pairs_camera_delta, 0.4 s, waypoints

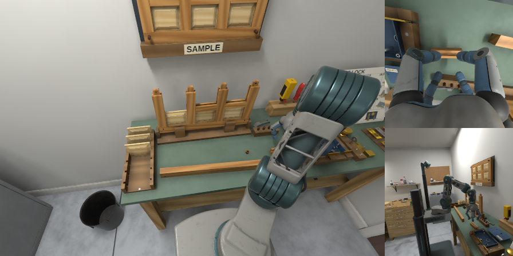R 421 53 767, 3 65 76, -88 -34 33, 56, tips 0 -37 157, 37 0 157, 0 38 157, -37 0 157. Base. Head -9 49. Camera 655, 0 -66 -75

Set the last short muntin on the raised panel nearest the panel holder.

position x=+10 y=+42 z=+43 rotation rx=+0.0 ry=+1.1 rz=-0.3 grip=-1 thumb thumb_x=+0 thumb_y=+0 thumb_z=-1 index index_x=+1 index_y=+0 index_z=+0 middle middle_x=+0 middle_y=+0 middle_z=+0 ring ring_x=+0 ring_y=+0 ring_z=+0 | base forward=+0 left=+0 turn_left=+0.0
